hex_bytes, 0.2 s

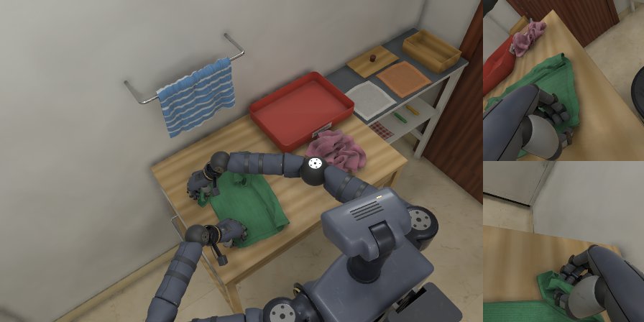R -249 1264 748, 5 100 0, -100 5 2, 11, tips 16 37 122, 21 63 124, 4 64 124, -13 62 121, -28 64 109. L -119 1265 559, 5 100 5, -80 7 -60, 11, tips 16 -38 121, 21 -64 124, 4 -66 124, -13 -68 121, -28 -71 109. Base. Camera 2099, -7 81 58, 100 8 0

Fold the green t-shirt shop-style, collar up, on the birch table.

7FB8017FF800800800D3F8057DF8088008008008008008008007F18008008008008017FC8018008008009A07FD8118068007F38068008257FD80081C80180C81E801800800800
